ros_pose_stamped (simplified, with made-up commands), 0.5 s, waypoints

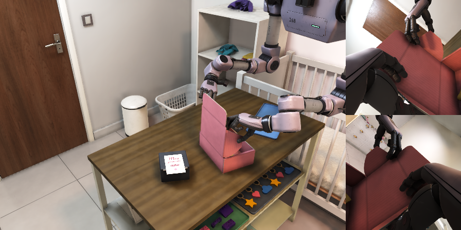R 465 -112 1000, 48 30 -82, 36 79 50, 61, tips 16 9 124, 24 84 126, 5 84 125, -11 40 66, -27 38 60. L 475 109 999, 46 -34 -82, -29 81 -50, 53, tips 14 -13 124, 24 -81 125, 5 -81 125, -11 -40 65, -27 -38 58. Base. Camera 1074 853 1656, -35 -78 -52, -91 42 -3
right_pose: {position: {x: 0.4654, y: -0.1117, z: 0.9997}, orientation: {x: 0.241, y: 0.924, z: 0.216, w: 0.205}}
right_gripper: {position: 0.0606}
right_thumb: {thumb_x: 0.0155, thumb_y: 0.0089, thumb_z: 0.1241}
right_index: {index_x: 0.0239, index_y: 0.0845, index_z: 0.1257}
right_middle: {middle_x: 0.0050, middle_y: 0.0845, middle_z: 0.1252}
right_ring: {ring_x: -0.0113, ring_y: 0.0400, ring_z: 0.0663}
right_little: {little_x: -0.0270, little_y: 0.0377, little_z: 0.0599}
left_pose: {position: {x: 0.4748, y: 0.1094, z: 0.9994}, orientation: {x: -0.204, y: 0.932, z: -0.226, w: 0.195}}
left_gripper: {position: 0.0530}
left_thumb: {thumb_x: 0.0141, thumb_y: -0.0128, thumb_z: 0.1243}
left_index: {index_x: 0.0235, index_y: -0.0806, index_z: 0.1254}
left_middle: {middle_x: 0.0050, middle_y: -0.0809, middle_z: 0.1250}
left_ring: {ring_x: -0.0113, ring_y: -0.0399, ring_z: 0.0649}
left_little: {little_x: -0.0271, little_y: -0.0378, little_z: 0.0577}
base: {forward: 0.0000, left: 0.0000, turn_left: 0.000}

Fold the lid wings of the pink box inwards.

right_pose: {position: {x: 0.4627, y: -0.1122, z: 0.9959}, orientation: {x: 0.219, y: 0.934, z: 0.208, w: 0.189}}
right_gripper: {position: 0.0517}
right_thumb: {thumb_x: 0.0155, thumb_y: 0.0097, thumb_z: 0.1242}
right_index: {index_x: 0.0236, index_y: 0.0762, index_z: 0.1257}
right_middle: {middle_x: 0.0050, middle_y: 0.0752, middle_z: 0.1252}
right_ring: {ring_x: -0.0113, ring_y: 0.0399, ring_z: 0.0663}
right_little: {little_x: -0.0271, little_y: 0.0377, little_z: 0.0600}
left_pose: {position: {x: 0.4724, y: 0.1104, z: 0.9962}, orientation: {x: -0.182, y: 0.943, z: -0.213, w: 0.182}}
left_gripper: {position: 0.0439}
left_thumb: {thumb_x: 0.0149, thumb_y: -0.0125, thumb_z: 0.1243}
left_index: {index_x: 0.0231, index_y: -0.0707, index_z: 0.1254}
left_middle: {middle_x: 0.0050, middle_y: -0.0713, middle_z: 0.1254}
left_ring: {ring_x: -0.0114, ring_y: -0.0403, ring_z: 0.0666}
left_little: {little_x: -0.0271, little_y: -0.0379, little_z: 0.0591}
